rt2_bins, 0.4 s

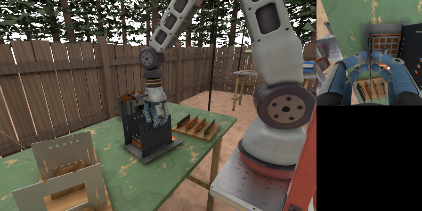R 665 113 142, -6 0 -100, 99 -13 -6, 8, tips 18 -12 145, 18 12 145, -18 12 146, -18 -11 146. Camera 274 558 414, 62 -72 -32, -76 -65 -2

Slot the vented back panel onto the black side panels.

0 128 128 143 128 128 128 214 128 129 129 128 127 129 128 128 128 128 128 129
